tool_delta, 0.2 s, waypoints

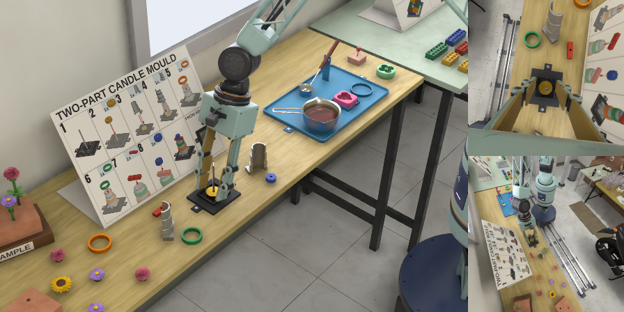R -52 1211 1371, -20 95 -24, -75 1 67, 56. Camera 1253, 0 63 78, 100 0 0

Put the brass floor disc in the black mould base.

R501500495500500500500
